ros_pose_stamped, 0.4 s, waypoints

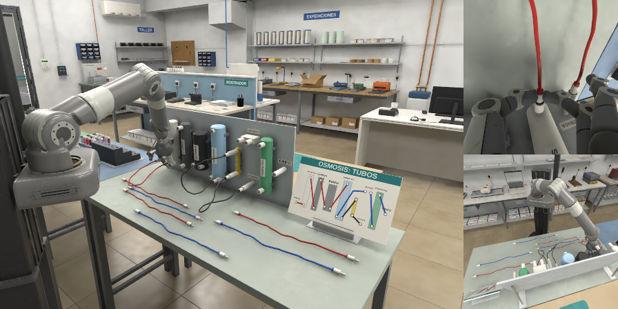R 461 650 78, 9 42 -90, -45 82 34, 6, tips 0 -17 157, 30 95 176, 0 12 160, -30 95 176. Base. Camera 232 -1011 670, 33 89 -31, 94 -35 -1
pose: {position: {x: 0.4611, y: 0.6499, z: 0.0776}, orientation: {x: -0.219, y: 0.950, z: 0.200, w: 0.093}}
gripper: {position: 0.0060}
thumb: {thumb_x: 0.0000, thumb_y: -0.0169, thumb_z: 0.1574}
index: {index_x: 0.0303, index_y: 0.0946, index_z: 0.1764}
middle: {middle_x: 0.0000, middle_y: 0.0124, middle_z: 0.1603}
ring: {ring_x: -0.0303, ring_y: 0.0946, ring_z: 0.1763}
base: {forward: 0.0000, left: 0.0000, turn_left: 0.000}

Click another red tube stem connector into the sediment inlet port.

pose: {position: {x: 0.4745, y: 0.6553, z: 0.0792}, orientation: {x: -0.219, y: 0.950, z: 0.202, w: 0.097}}
gripper: {position: 0.0000}
thumb: {thumb_x: 0.0000, thumb_y: 0.0049, thumb_z: 0.1426}
index: {index_x: 0.0303, index_y: 0.0940, index_z: 0.1763}
middle: {middle_x: 0.0000, middle_y: -0.0216, middle_z: 0.1334}
ring: {ring_x: -0.0303, ring_y: 0.0941, ring_z: 0.1761}
base: {forward: 0.0002, left: 0.0000, turn_left: -0.001}
